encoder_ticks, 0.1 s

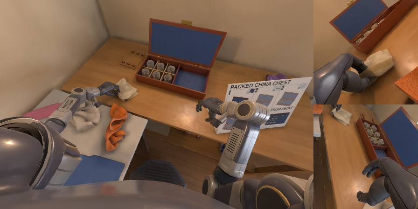R joints 3 6 8 120 25 -97 -37, 405 -175 932, 0 0 -100, 82 58 0, 46, tips 14 16 124, 24 77 125, 7 77 125, -10 40 66, -21 39 60. L joints 74 47 -87 54 121 -44 -91, 549 359 804, 33 -22 -92, -75 53 -40, 0, tips 17 -44 122, 23 -59 125, 6 -56 124, -10 -43 56, -22 -41 51. Torso joints 631. Base. Head 9 59. Camera 100 12 1477, 51 8 -86, 16 -99 0
2085,2111,2135,3410,2336,946,1632,46,14,16,124,24,77,125,7,77,125,-10,40,66,-21,39,60,2886,2587,1061,2666,3423,1550,1013,0,17,-44,122,23,-59,125,6,-56,124,-10,-43,56,-22,-41,51,631,0,0,2048,2150,2716

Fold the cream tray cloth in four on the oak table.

2085,2111,2135,3410,2336,946,1632,46,15,17,124,24,76,125,7,77,125,-10,40,66,-21,39,60,2896,2581,1068,2668,3428,1539,1000,0,17,-53,117,23,-52,122,6,-52,121,-10,-42,59,-21,-41,53,631,0,0,2048,2150,2716
